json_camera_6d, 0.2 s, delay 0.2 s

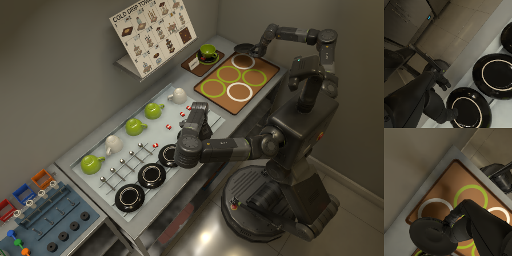R 390 -497 1782, -63 -8 77, 45 78 44, 0, tips 16 38 124, 21 52 126, 5 51 125, -13 47 121, -28 49 110. L 26 53 1428, -27 21 94, -52 -85 5, 52, tips 15 -14 124, 23 -81 125, 7 -80 125, -10 -40 66, -21 -39 59. Base. Camera 1284, 0 -58 -81
{"right": {"position": [0.390, -0.497, 1.782], "rotation": [0.637, -0.626, 0.450, 0.449, 0.776, 0.444], "gripper": 0.000, "thumb": [0.016, 0.038, 0.124], "index": [0.021, 0.052, 0.126], "middle": [0.005, 0.051, 0.125], "ring": [-0.013, 0.047, 0.121], "little": [-0.028, 0.049, 0.110]}, "left": {"position": [0.026, 0.053, 1.428], "rotation": [-0.812, 0.475, -0.339, -0.519, -0.854, 0.046], "gripper": 0.052, "thumb": [0.015, -0.014, 0.124], "index": [0.023, -0.081, 0.125], "middle": [0.007, -0.080, 0.125], "ring": [-0.010, -0.040, 0.066], "little": [-0.021, -0.039, 0.059]}, "base": [0.000, 0.000, 0.000]}

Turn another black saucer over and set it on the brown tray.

{"right": {"position": [0.390, -0.485, 1.799], "rotation": [0.637, -0.625, 0.452, 0.463, 0.778, 0.424], "gripper": 0.000, "thumb": [0.014, 0.070, 0.107], "index": [0.019, 0.028, 0.115], "middle": [0.005, 0.046, 0.123], "ring": [-0.012, 0.043, 0.119], "little": [-0.028, 0.049, 0.110]}, "left": {"position": [0.025, 0.063, 1.443], "rotation": [-0.811, 0.477, -0.339, -0.521, -0.853, 0.046], "gripper": 0.052, "thumb": [0.015, -0.014, 0.124], "index": [0.023, -0.081, 0.125], "middle": [0.006, -0.080, 0.125], "ring": [-0.010, -0.040, 0.066], "little": [-0.021, -0.039, 0.059]}, "base": [0.000, 0.000, 0.000]}
